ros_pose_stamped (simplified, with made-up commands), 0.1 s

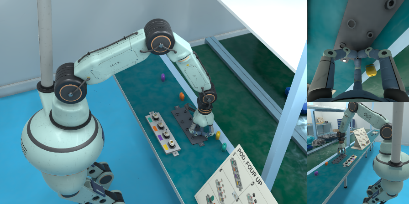R 490 -141 15, 0 0 -100, 100 -3 0, 3, tips 0 -9 133, 7 4 133, -9 5 132. Base. Camera -189 -1161 1348, 29 67 -69, 92 -39 1
pose: {position: {x: 0.4899, y: -0.1408, z: 0.0150}, orientation: {x: -0.719, y: -0.695, z: 0.001, w: 0.001}}
gripper: {position: 0.0027}
thumb: {thumb_x: 0.0000, thumb_y: -0.0093, thumb_z: 0.1326}
index: {index_x: 0.0074, index_y: 0.0039, index_z: 0.1329}
middle: {middle_x: -0.0090, middle_y: 0.0052, middle_z: 0.1325}
base: {forward: 0.0000, left: 0.0000, turn_left: 0.000}

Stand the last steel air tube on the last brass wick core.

pose: {position: {x: 0.4899, y: -0.1408, z: 0.0175}, orientation: {x: -0.719, y: -0.695, z: 0.001, w: 0.001}}
gripper: {position: 0.0000}
thumb: {thumb_x: 0.0000, thumb_y: -0.0082, thumb_z: 0.1318}
index: {index_x: 0.0052, index_y: 0.0029, index_z: 0.1317}
middle: {middle_x: -0.0070, middle_y: 0.0041, middle_z: 0.1315}
